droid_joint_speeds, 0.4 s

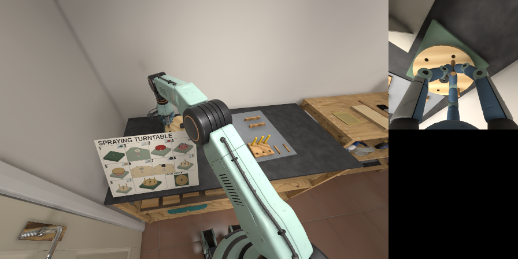R joints -25 52 44 -4 77 15, 602 275 156, 1 -1 -100, 98 17 0, 6, tips 0 -10 146, 9 5 146, -11 6 146. Torso joints 274. Base. Camera 51 200 691, 66 -10 -74, -14 -99 0

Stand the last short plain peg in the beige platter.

[0.00, 0.02, 0.00, 0.00, -0.01, 0.00, 1.00, 0.000, 0.000, 0.000, 0.000, 0.000, 0.000, 0.000, 0.000, 0.000, 0.000, 0.000, 0.000, 0.000]
